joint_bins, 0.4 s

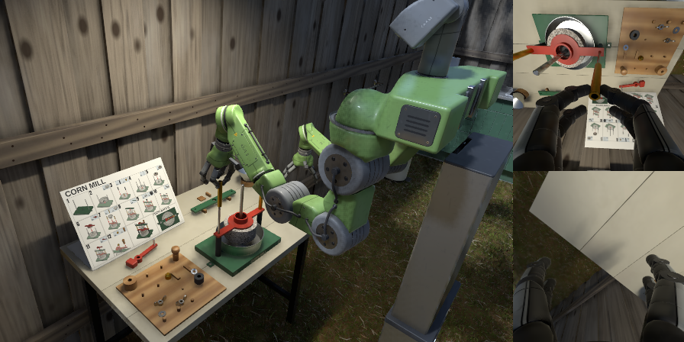R joints 24 28 19 50 142 109 75, 596 -440 130, 10 -10 -99, 70 71 0, 126, tips 18 -77 145, 18 77 145, -18 78 145, -18 -77 145. L joints -8 -1 73 53 57 -144 -24, 581 124 334, 25 -3 -97, 0 100 -4, 9, tips 18 7 146, 18 -18 144, -18 -26 147, -18 26 146. Torso joints 815. Base. Camera -191 862 932, 56 -69 -46, -75 -66 7

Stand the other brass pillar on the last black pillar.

128 128 128 128 128 128 128 255 128 128 128 128 128 128 128 128 128 128 128 128 128 121 97 148 103 162 103 0 128 128 128 128 128 128 128 128 128 128 128 128 128 128 128 128
